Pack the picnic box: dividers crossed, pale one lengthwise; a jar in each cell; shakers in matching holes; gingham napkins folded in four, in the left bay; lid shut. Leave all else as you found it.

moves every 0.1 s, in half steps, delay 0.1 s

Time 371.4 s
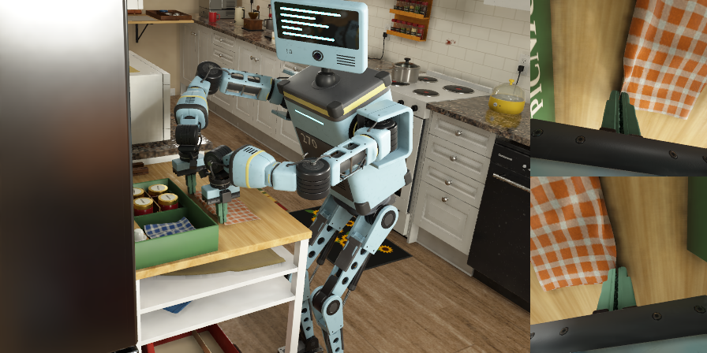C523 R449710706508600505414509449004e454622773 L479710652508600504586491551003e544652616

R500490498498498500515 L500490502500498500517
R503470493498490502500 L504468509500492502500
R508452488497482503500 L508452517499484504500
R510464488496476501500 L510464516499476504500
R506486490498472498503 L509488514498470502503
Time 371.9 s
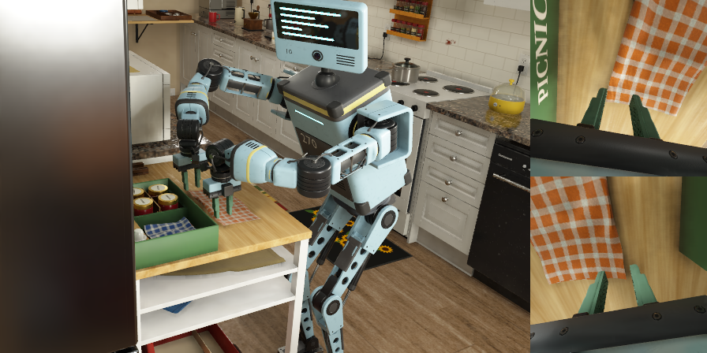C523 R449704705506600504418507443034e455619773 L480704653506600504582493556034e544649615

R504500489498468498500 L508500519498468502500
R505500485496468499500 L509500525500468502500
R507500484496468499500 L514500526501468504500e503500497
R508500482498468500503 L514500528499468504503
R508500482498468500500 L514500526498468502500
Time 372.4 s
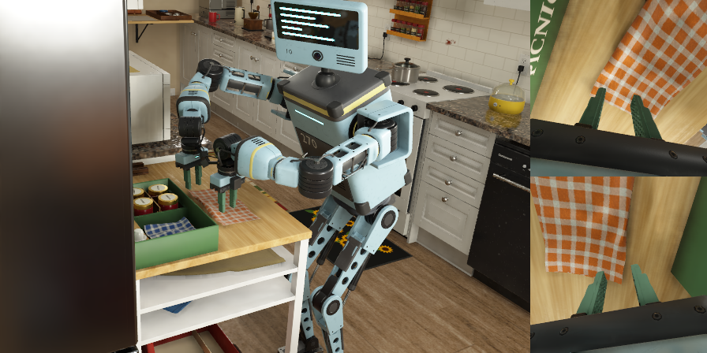C523 R451702701506600502438505422037e455619772 L483702659501600504562496578037e545650614

R509500484498468498500 L512502526500468502500
R507500484496468499500 L512500526501468504500
R508500482496468499503 L512500528499468504503
R508500482498470498500 L514500526498468502500
R508500482498470498500 L514500526500468502500
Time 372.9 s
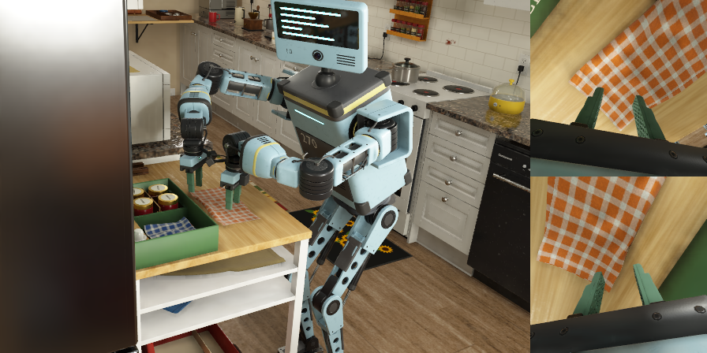C523 R453702696506600501465503406043e455621768 L486702666497600503536498593043e545651614

R507500484496468499500 L512500526500468502500
R507500484496468499503 L512500526498468502503
R509500484498468498500 L511500524499468504500e493500506
R512500481498468498500e504500483 L509500523501468504500
R516502478498468498500 L502500528500468502500
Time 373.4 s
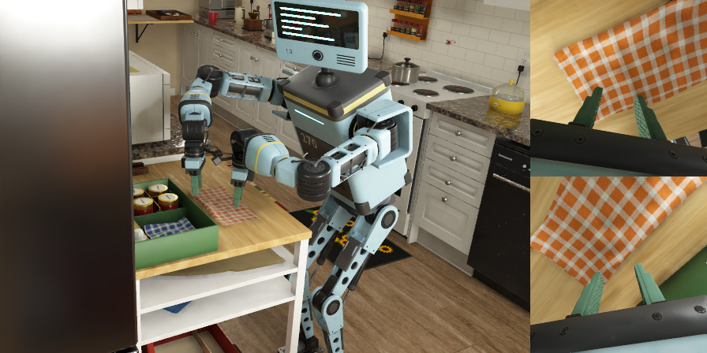C523 R455702692507600500495501400046e455623765 L489702674493600501506500600046e544653616

R517502476500468500500 L498502537500468500500
R519504475500468500500 L496504540500468500500
R521504475500468498503 L494504538500468502503
R521504475500470498500 L494504536500468502500
R523504474500470500500 L493504534500470500500
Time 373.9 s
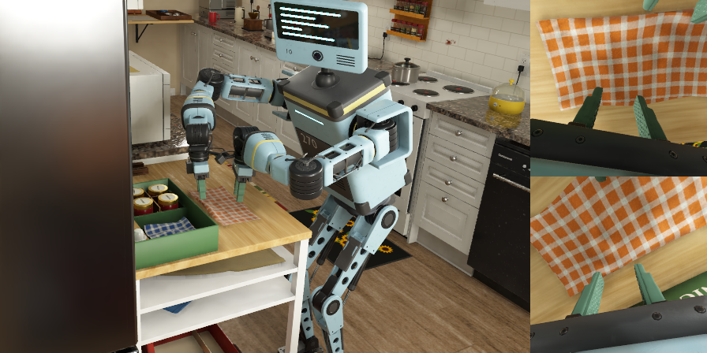C523 R460702685508600502525500403048e457625758 L489703683492600498475500597047e538655622

R518504480500474500500 L494504530500474500500
R513504485500480500500 L495504524500480502500
R510502490500486500500 L497502515500486502500
R507500492500492500500 L498500509500492500500
R501500496500496500500 L499500504
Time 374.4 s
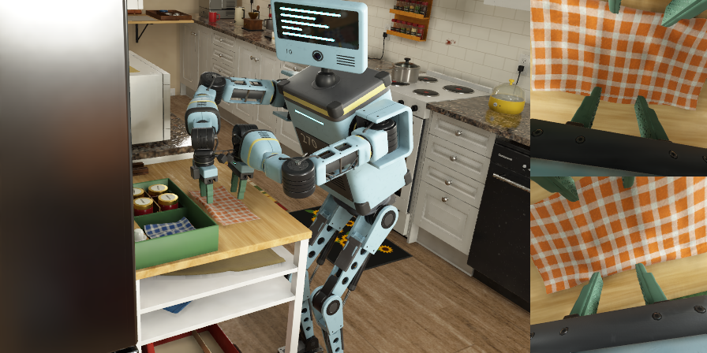C523 R465703680508600504546500411049e459627752 L488704690492600496454499589049e534657629

R500500500
L500500500500500500500
hold
hold
R500504500 L500504500
R500508500 L498508500
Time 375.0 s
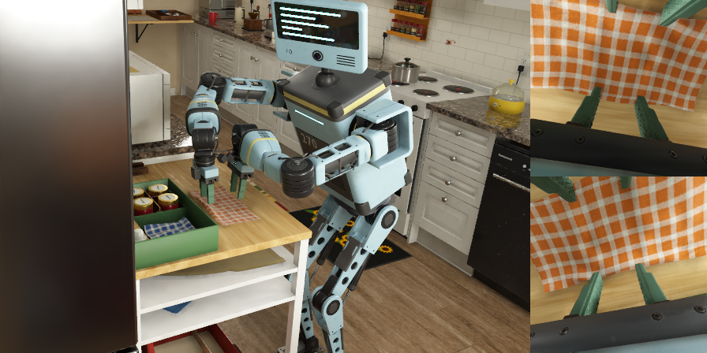C523 R465703680508600504548500412049e459627752 L488704691492600496453499588049e534657629

R500514502 L498514500
R502520502 L498520500
R503524503 L496524499
R500522502 L496522499
R500516502 L498516498
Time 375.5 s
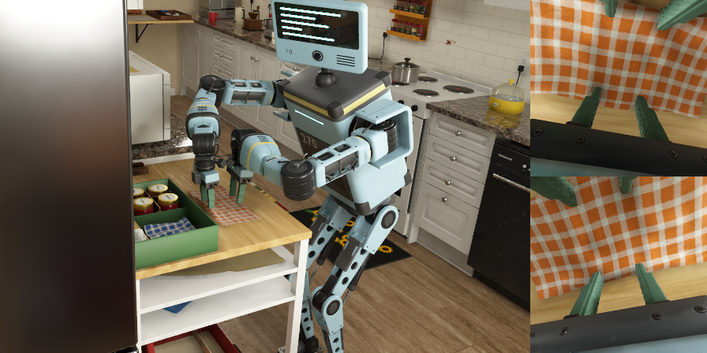C523 R465708680508600504548500412049e459629751 L487709691492600496453500588049e534659630

R500510502 L500510500e498496502
L500506500
hold
L500500500500498498500
hold
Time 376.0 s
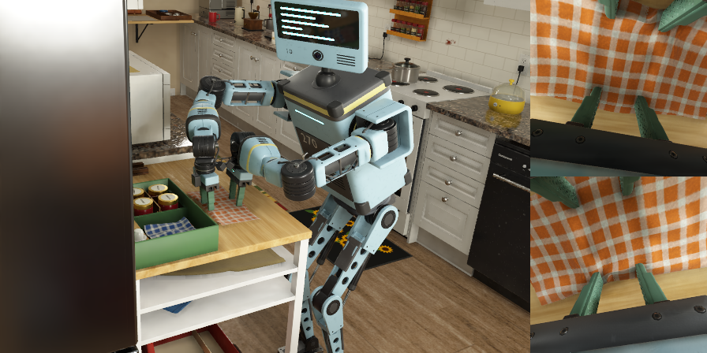C523 R465710680508600504548500412049e459630751 L487711691492600496453500588049e534659630

hold
hold
R500504500 L500502498
R502506500 L500506498
R502508500 L500508500
R500506500 L500506500
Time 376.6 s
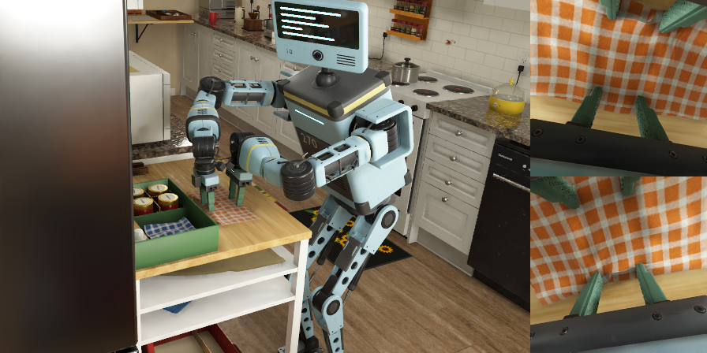C523 R465711680508600504547500412049e459630751 L487711690493600496452500588049e534660630

R500508500 L500508500
R500508500500500498496 L500506500500500500496
hold
hold
L498508500500500500497
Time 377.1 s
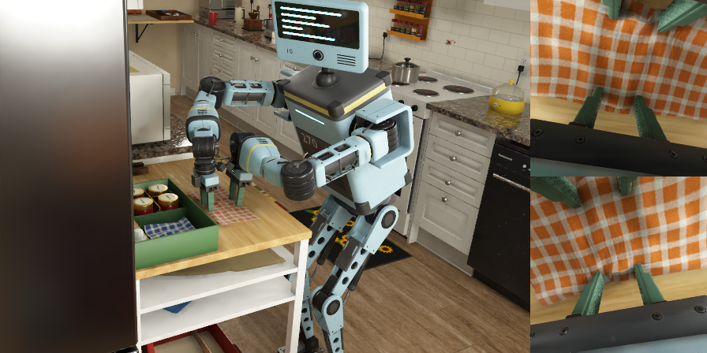C523 R465711680508600504547500412045e459631751 L487711691492600496452500588045e534660630

R502506500
L500506498
R500506500500500500495 L500506498500500500497
hold
hold
